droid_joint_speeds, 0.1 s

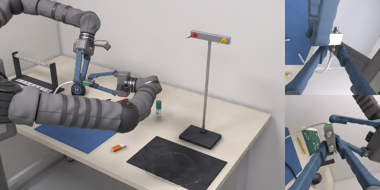R joints 69 29 -80 68 -48 103 -31, 497 -6 249, -55 84 0, 12 8 99, 16. L joints 112 21 -115 86 -59 94 -36, 447 10 260, -50 -31 -81, -68 -44 59, 23. Camera -255 -1172 886, 59 67 -46, 74 -67 -1

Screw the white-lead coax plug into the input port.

[-0.19, 0.09, 0.50, 0.28, -0.27, -0.06, -1.84, 1.00, -0.37, 0.02, 0.07, -0.41, 0.23, 0.48, -0.50, 0.81]
